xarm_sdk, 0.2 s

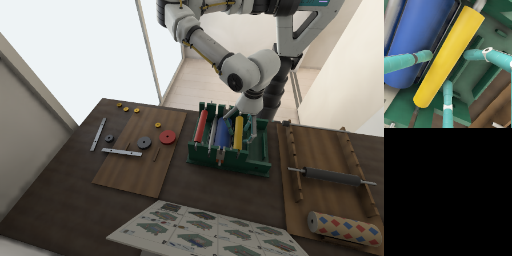R 501 -191 86, 1 0 -100, 1 100 0, 54, tips 0 -33 200, 29 17 199, -29 17 199. Base. Camera 947 -266 644, -61 -17 -77, -22 97 -4
arm.set_servo_cartesian([501.4, -191.0, 86.0, -179.9, 0.5, 179.6])
arm.set_gripper_position(264)
arm.move_thumb(0.0, -33.3, 199.6)
arm.move_index(29.4, 16.9, 199.1)
arm.move_middle(-29.1, 16.7, 199.4)
base.move(0.0, 0.0, 0.0)

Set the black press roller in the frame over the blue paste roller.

arm.set_servo_cartesian([500.8, -190.8, 92.8, -179.9, 0.5, 179.6])
arm.set_gripper_position(253)
arm.move_thumb(0.0, -32.4, 199.2)
arm.move_index(28.9, 17.0, 199.1)
arm.move_middle(-28.7, 16.7, 199.4)
